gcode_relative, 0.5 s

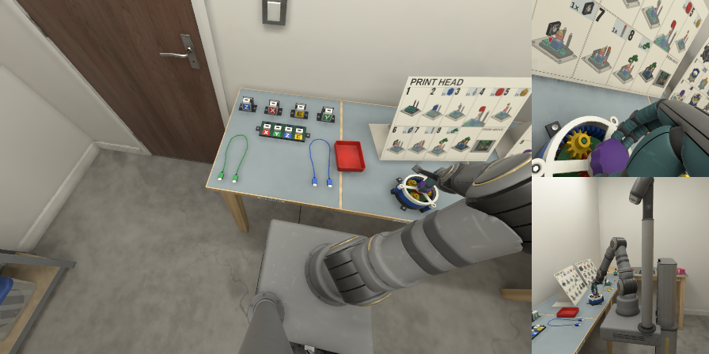R 384 -294 83, 0 0 -100, 76 -65 0, 37, tips 13 13 104, 18 62 105, 4 63 105. Base. Camera 2 170 686, 46 9 -89, 19 -98 0

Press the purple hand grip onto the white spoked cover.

G91 G1 X-10.5 Y-10.5 Z54.6 A0.0 B0.0 C0.0 S48.2
M100 (thumb) 0.0 -5.0 0.1
M100 (index) 0.1 7.8 0.1
M100 (middle) 0.0 5.5 0.1
